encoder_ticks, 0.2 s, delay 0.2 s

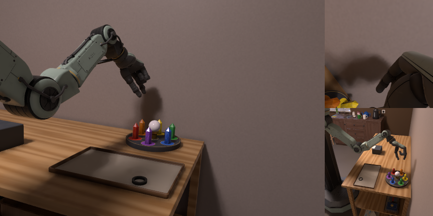R joints -16 47 81 -19 -78 -17, 850 133 1003, 30 -39 -87, 92 34 16, 19, tips 19 29 148, 20 83 150, 8 52 90, -13 48 80. Torso joints 547. Base. Camera 104 -469 1098, 82 54 -16, 56 -83 7
1871,2580,2975,1833,1163,1854,19,19,29,148,20,83,150,8,52,90,-13,48,80,547,0,0,2048

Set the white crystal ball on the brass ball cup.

done
